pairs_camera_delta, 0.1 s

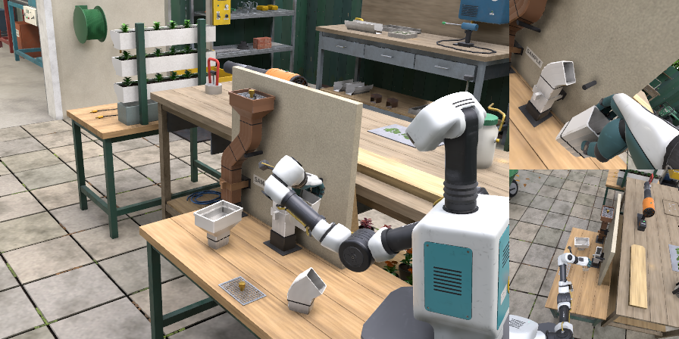R 160 101 1847, 8 81 59, 55 -53 65, 47, tips 15 15 124, 21 78 125, 4 77 125, -12 76 121, -28 77 109. Base. Camera 1059, 2 -93 -37

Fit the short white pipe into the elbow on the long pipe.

position x=+0 y=+0 z=+0 grip=-15 thumb thumb_x=+1 thumb_y=+31 thumb_z=-8 index index_x=+0 index_y=-14 index_z=-3 middle middle_x=+1 middle_y=-9 middle_z=-2 ring ring_x=+1 ring_y=-4 ring_z=+0 little little_x=+0 little_y=-3 little_z=+0 | base forward=-1 left=-12 turn_left=+1.5
